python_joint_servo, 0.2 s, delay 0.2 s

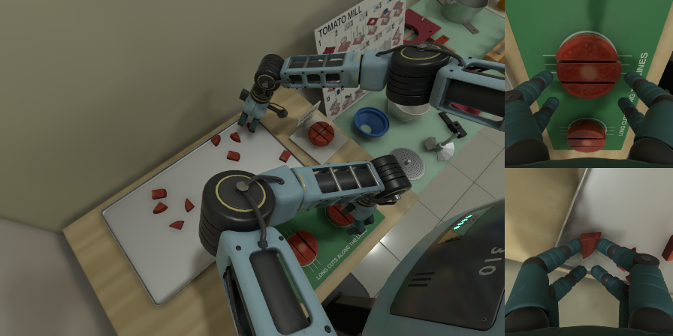R joints 66 13 -88 43 -101 57 93, 613 -104 877, 17 17 -97, -47 88 7, 15, tips 19 -15 131, 19 16 131, -19 10 130, -19 -11 130. L joints 73 -10 -114 99 -110 75 -65, 223 -96 904, 0 5 -100, -100 0 0, 81, tips 18 49 131, 19 -49 131, -19 -47 131, -19 47 131. Torso joints 825. Base. Camera 247 207 1554, 31 -29 -90, -64 -76 2
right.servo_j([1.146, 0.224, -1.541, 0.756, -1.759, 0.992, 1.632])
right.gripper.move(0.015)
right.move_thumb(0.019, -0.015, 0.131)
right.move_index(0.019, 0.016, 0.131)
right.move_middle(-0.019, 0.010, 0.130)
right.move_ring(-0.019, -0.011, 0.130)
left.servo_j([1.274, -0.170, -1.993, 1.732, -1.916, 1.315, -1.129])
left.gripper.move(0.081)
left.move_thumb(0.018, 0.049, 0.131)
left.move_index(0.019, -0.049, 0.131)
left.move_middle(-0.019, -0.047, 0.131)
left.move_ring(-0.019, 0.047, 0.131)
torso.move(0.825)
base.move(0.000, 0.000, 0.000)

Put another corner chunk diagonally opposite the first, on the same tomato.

right.servo_j([1.181, 0.274, -1.547, 0.860, -1.769, 1.034, 1.681])
right.gripper.move(0.000)
right.move_thumb(0.019, -0.011, 0.129)
right.move_index(0.019, 0.010, 0.129)
right.move_middle(-0.019, 0.009, 0.129)
right.move_ring(-0.019, -0.010, 0.129)
left.servo_j([1.346, 0.008, -1.940, 1.860, -1.888, 1.338, -1.012])
left.gripper.move(0.079)
left.move_thumb(0.018, 0.048, 0.131)
left.move_index(0.019, -0.048, 0.131)
left.move_middle(-0.019, -0.048, 0.131)
